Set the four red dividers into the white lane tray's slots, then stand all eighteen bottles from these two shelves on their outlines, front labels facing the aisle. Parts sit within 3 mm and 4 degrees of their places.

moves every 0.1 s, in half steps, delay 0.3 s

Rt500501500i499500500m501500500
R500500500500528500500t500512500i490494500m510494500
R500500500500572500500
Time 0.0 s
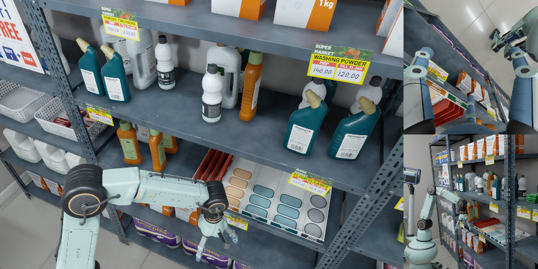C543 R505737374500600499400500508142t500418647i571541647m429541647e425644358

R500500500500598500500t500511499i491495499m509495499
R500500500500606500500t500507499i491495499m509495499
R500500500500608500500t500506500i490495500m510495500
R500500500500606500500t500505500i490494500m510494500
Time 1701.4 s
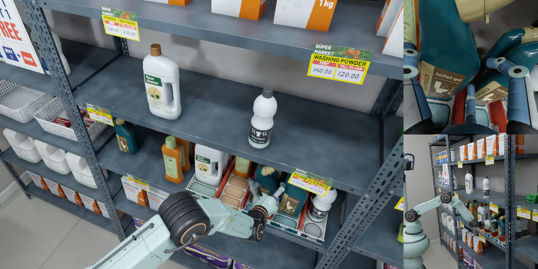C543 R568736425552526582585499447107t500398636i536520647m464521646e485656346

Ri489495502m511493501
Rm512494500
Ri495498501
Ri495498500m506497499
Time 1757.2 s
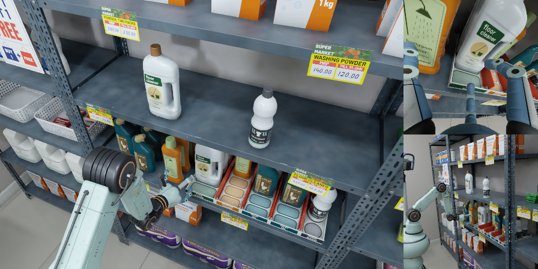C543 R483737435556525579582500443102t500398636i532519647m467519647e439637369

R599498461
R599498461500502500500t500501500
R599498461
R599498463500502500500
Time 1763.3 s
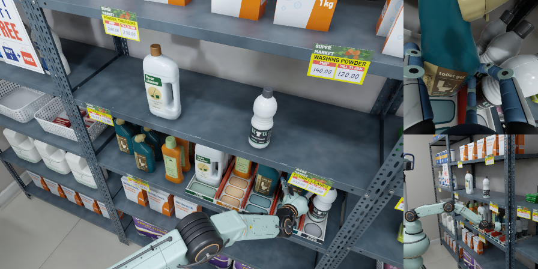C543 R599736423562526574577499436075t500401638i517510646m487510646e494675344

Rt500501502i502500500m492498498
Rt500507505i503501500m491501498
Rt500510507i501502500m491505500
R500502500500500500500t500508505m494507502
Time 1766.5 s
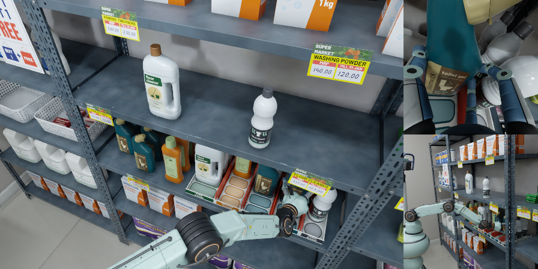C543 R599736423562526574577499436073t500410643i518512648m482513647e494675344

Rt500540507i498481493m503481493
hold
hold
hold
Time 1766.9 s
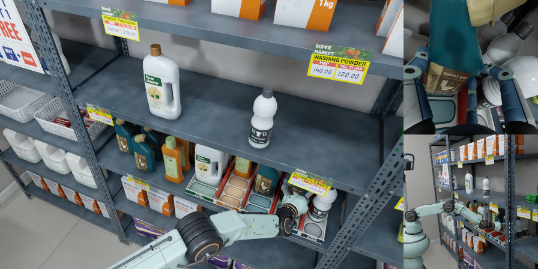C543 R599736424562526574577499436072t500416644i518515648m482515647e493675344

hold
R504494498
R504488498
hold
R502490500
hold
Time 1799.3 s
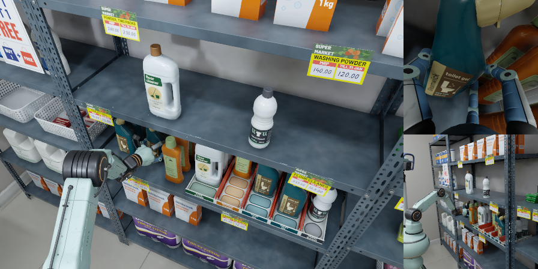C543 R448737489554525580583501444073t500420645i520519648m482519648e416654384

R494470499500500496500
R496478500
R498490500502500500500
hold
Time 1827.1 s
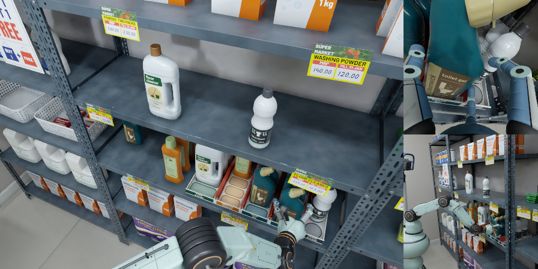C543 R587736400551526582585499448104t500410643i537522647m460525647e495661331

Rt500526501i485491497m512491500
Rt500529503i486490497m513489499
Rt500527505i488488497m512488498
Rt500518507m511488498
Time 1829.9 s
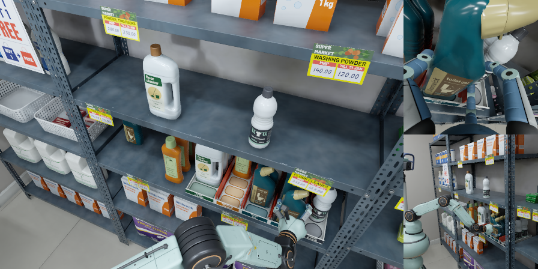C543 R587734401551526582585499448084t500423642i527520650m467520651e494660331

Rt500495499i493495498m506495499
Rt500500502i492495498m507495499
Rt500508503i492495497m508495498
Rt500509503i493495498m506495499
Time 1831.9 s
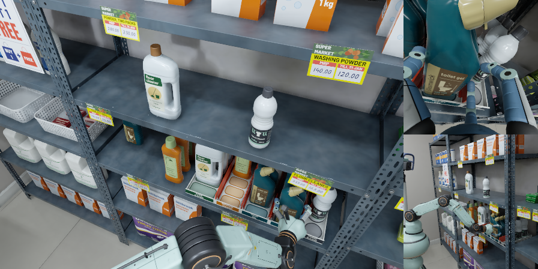C543 R587734400551526582585499448089t500410639i524518648m467520651e494660331

Rt500501503i505500499
Rt500502503m500499497
Rt500500501i501499499
Rt500496499i501499499
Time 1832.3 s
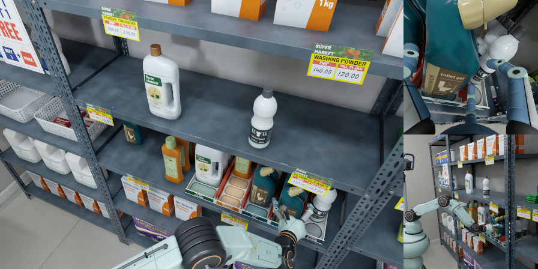C543 R587734400551526582585499448106t500402636i535523648m463522649e495660331

hold
Rt500495498
hold
R504504502500498500500t500499499
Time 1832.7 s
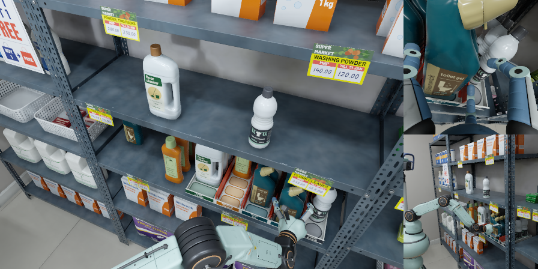C543 R587734400551526582585499448107t500401638i537522647m463522647e494660331

R506508503500494500500t500501500
R508508503498494500500
R508508503498496502500
hold
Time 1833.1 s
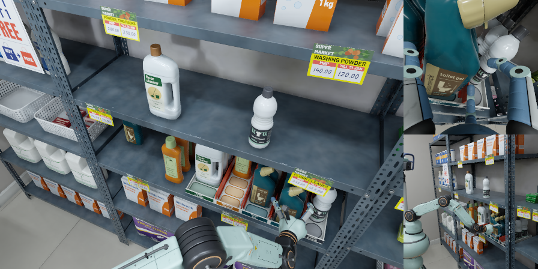C543 R588735401550526583586499449109t500398636i537522646m463522647e495660331

hold
R500500500
hold
Ri491494500m509494500
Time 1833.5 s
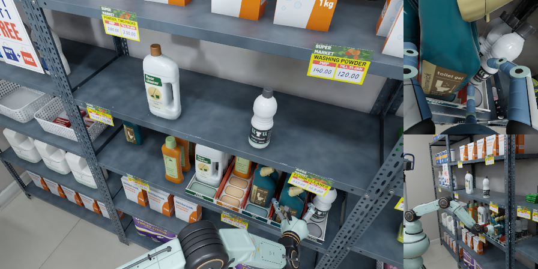C543 R589736401548527584587499451109t500399636i537522646m463522647e496663331

Ri489493502m512493501
Ri489493501m512493501
Ri488493500m512493500
Rt500499500i490495499m509495499
Ri493496499
Rt500499499
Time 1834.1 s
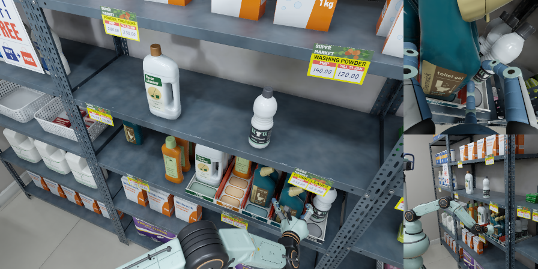C543 R589736401548527584587499451092t500399636i527515648m474515648e496663331

Rm502498499
Rm503497499
Rm504497499
Rt500499500m505496498
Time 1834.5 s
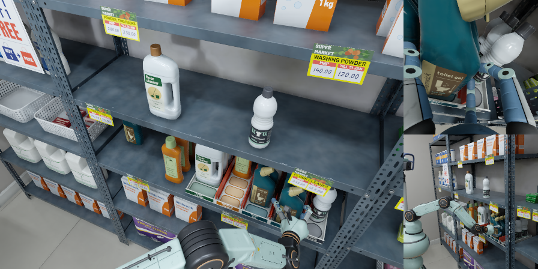C543 R589736401548527584587499451082t500397636i519511647m481512647e496663331

hold
hold
Rt500518509m502497498
Rt500516509m500498499
Rt500517508m499498500
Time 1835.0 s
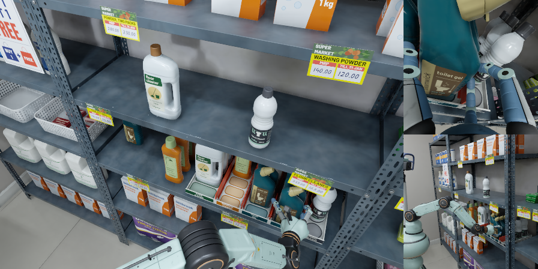C543 R589736401548527584587499451081t500396635i519511647m483510646e496663331

Rt500523508m498496500
Rt500526508i499497499m498494499
Rt500530508i499494499m498490499
Rt500535506i500488497m499485497
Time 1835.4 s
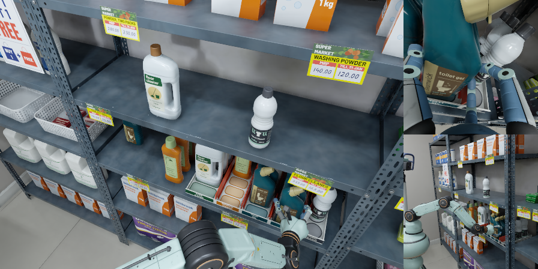C543 R588736401547527584587499451076t500406641i518512647m483513647e496663331

Rt500539506i500482496m501481496
Ri498481494m505479494
R504504500500500498500
hold
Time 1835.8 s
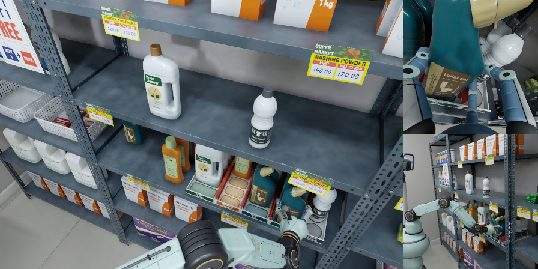C543 R588736401547527584587499451073t500417644i518518648m481518648e496663331

R502502498
hold
R502494500
R502490500
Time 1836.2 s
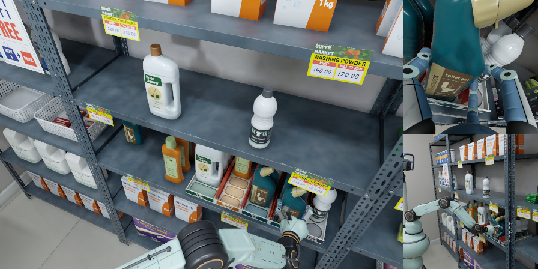C543 R588736402547526584587499451073t500419644i519518647m482519648e496663331

R502488500t500506503i499489499m500489498
Rt500507505i499482498m501482497
Rt500509506i496480497m504479495
Rt500516508i495479495m508478493
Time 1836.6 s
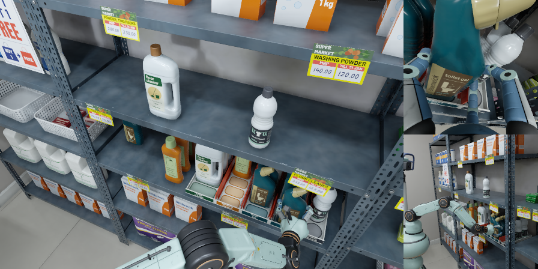C543 R589736401547527584587499451073t500420644i518519647m481519648e496663331

Rt500526509i496480493m510477490
Rt500537510i497481493m511477490
hold
hold
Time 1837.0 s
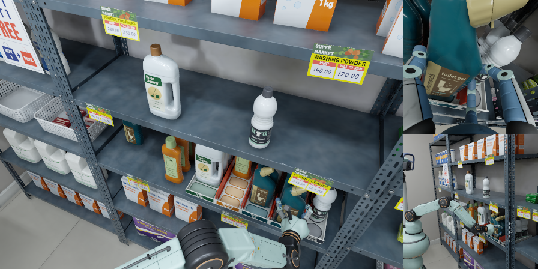C543 R589735401548527584587498451074t500410643i516513648m480513648e496662331

Rt500517503i502493498m502494498
Rt500517503i503489496m503490497
Rt500519503i504485496m504485496
R498494500t500526504i502483495m504480494
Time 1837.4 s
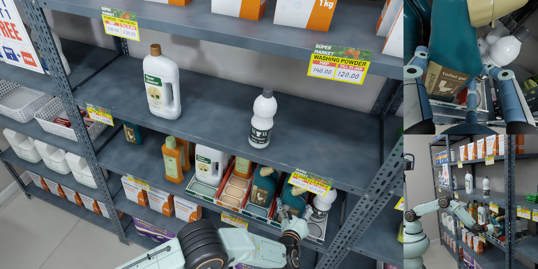C543 R589735401548527584587498451073t500413644i517515648m481515648e496662331

R498490498t500530507i499482495m507479493
R496480498t500527508i497480494m508478492
R494474495502500500500
R494470495502500498500
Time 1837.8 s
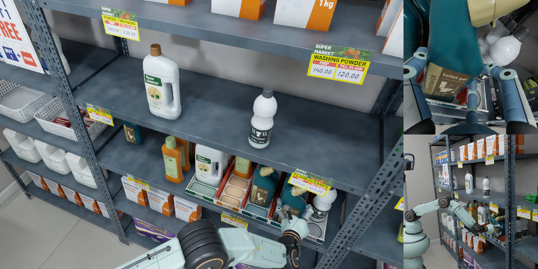C543 R589734401548526584587498451072t500416642i519515647m482516647e496662331

R495466493
R490468485
R485472474
R478486463500498500500
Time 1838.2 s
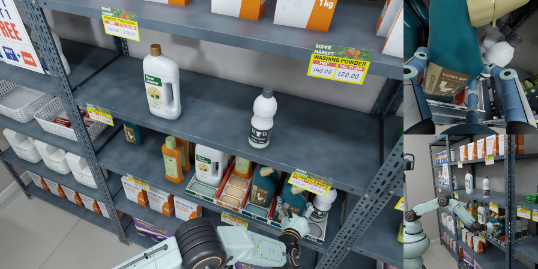C543 R588730401548526584587498451072t500415643i519515647m482515647e494658330

R468500458
R458506463502498500500
R447506474
R435504489
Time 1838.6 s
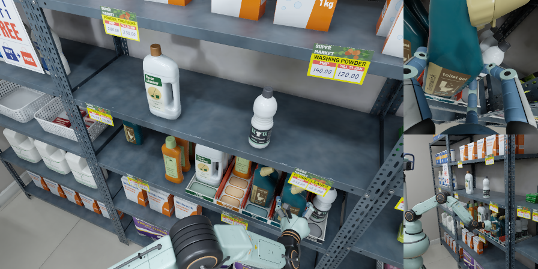C543 R585725396548525584587497451072t500415643i519515647m482515647e492651327

R427504502500498502500
R422502516
R421500526
R416498533
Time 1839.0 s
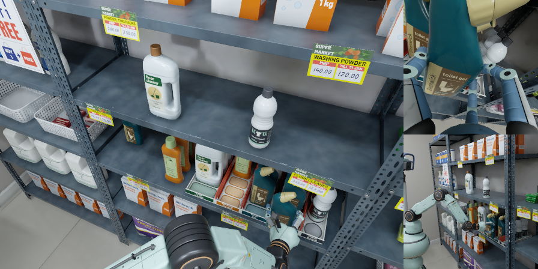C543 R573726390547525585588497452072t500415643i519515647m483515647e489645325

R411498537502500500500
R411498539502502500500
R413496539
R417496537500500502500
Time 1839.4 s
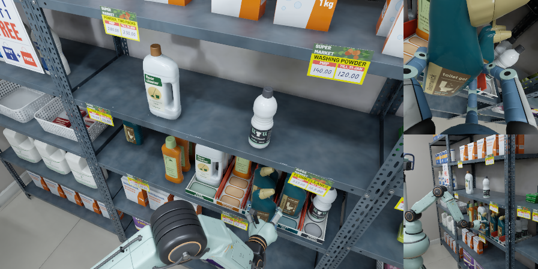C543 R556727395547525585588497453072t500415643i519515647m482515647e482638330

R418496535
R417498537
R415498539502502502500
R417496537
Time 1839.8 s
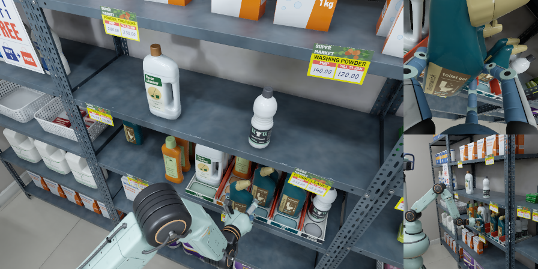C543 R537727404548525584587497451072t500415643i519515647m482515647e474633337

R417496537
R420498535
R424498534
R424498534500500500500
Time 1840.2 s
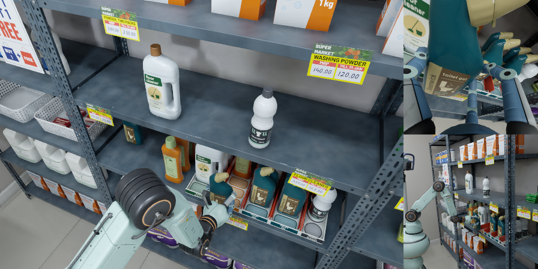C543 R519726412549525584587498450072t500415643i519515647m483515647e464629344

R422498536
R422496536
R422496536502502502500
R424498536
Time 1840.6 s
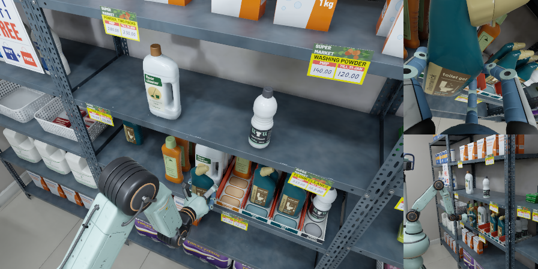C543 R501726420549525584587498450072t500415643i519515647m483515647e454628351

R424498536
R426498534
R426498536502500500500
R417500543502502500500
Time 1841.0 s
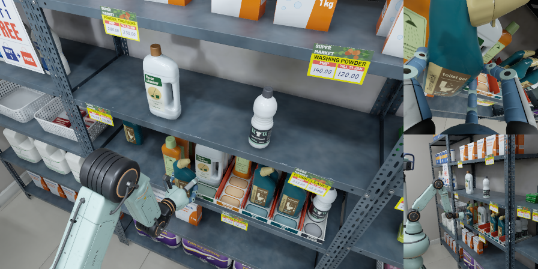C543 R484726428550525583586498449072t500415643i519515647m483515647e443627358

R408502550
R406502554
R413502557500502502500
R421500564
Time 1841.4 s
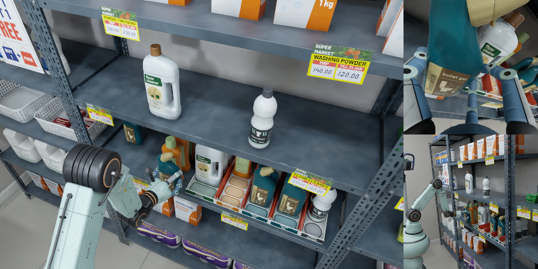C543 R468727437551524583586498448072t500415643i519515647m483515647e431628364

R424500570
R429500575502500500500
R431500581502502500500
R433500583
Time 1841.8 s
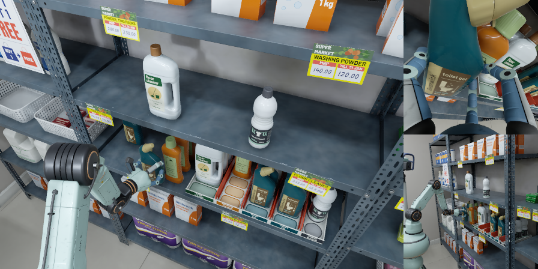C543 R448727450552525582585498447072t500415643i519515647m483515647e417631369

R432500585500500502500
R434500585502502502500
R434500585
R436500586
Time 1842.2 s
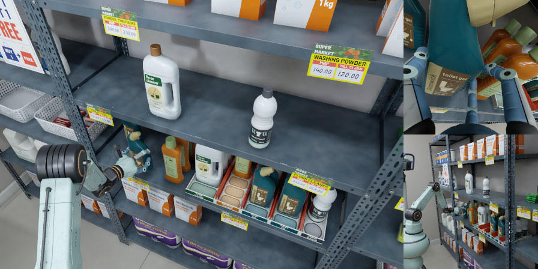C543 R433728468553524581584498446072t500415643i519515647m483515647e407638375

R439498582502500500500
R450502567
R465506548502500500500
R481512526
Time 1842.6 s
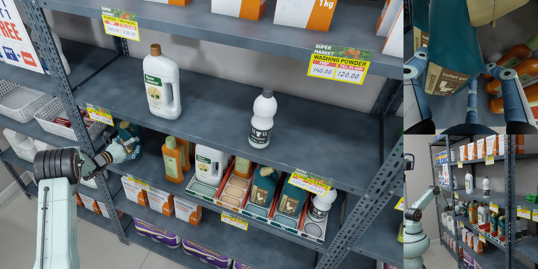C543 R419728488555524580583498444072t500415643i519515647m483515647e399649381

R495518510
R502520500
R504518498
R502512500500500502500
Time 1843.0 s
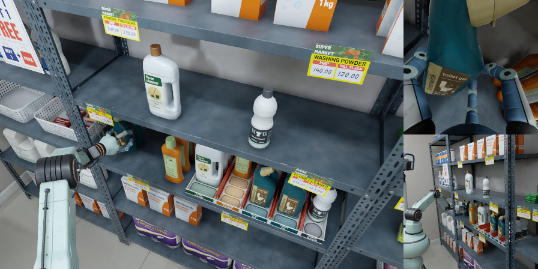C543 R410731499555524580582498443072t500415643i519515647m483515647e393660385

R500502500
hold
hold
hold
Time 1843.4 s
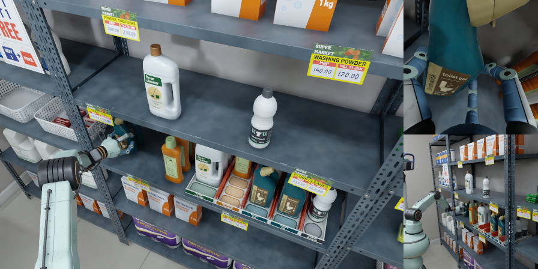C543 R410735499555524580583498444072t500415643i519515647m483515647e393664386

hold
hold
hold
hold
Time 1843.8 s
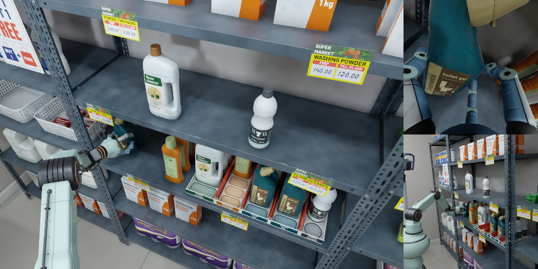C543 R410735499555524580583498444072t500415643i519515647m483515647e393663386

R500496498
hold
hold
hold
